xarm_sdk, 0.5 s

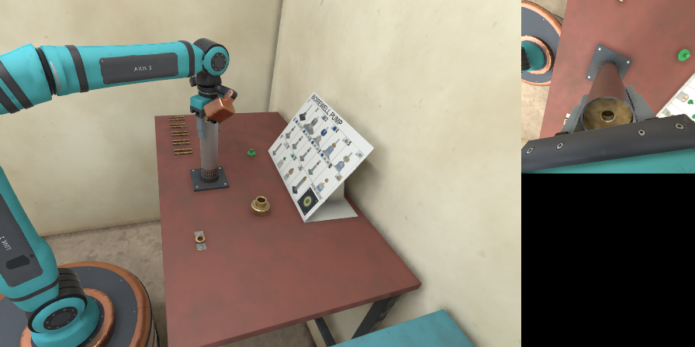R 473 333 192, 0 0 -100, 61 79 0, 58. Camera 559 -475 624, 9 81 -58, 99 -4 11
arm.set_servo_cartesian([472.7, 332.9, 192.5, 180.0, -0.2, 142.5])
arm.set_gripper_position(447)

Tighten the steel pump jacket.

arm.set_servo_cartesian([470.3, 331.8, 192.1, 180.0, 0.1, 71.7])
arm.set_gripper_position(390)
